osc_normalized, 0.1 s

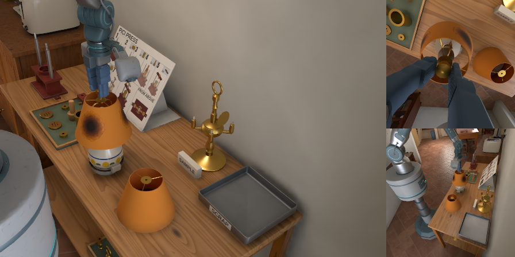R 515 162 307, 0 0 -100, -9 -100 0, 25. Base. Camera -142 -660 948, 65 47 -59, 62 -78 7

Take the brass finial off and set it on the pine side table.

[0.007, -0.001, 0.031, 0.000, 0.000, 0.000, 1.00, 0.000, 0.000, 0.000]
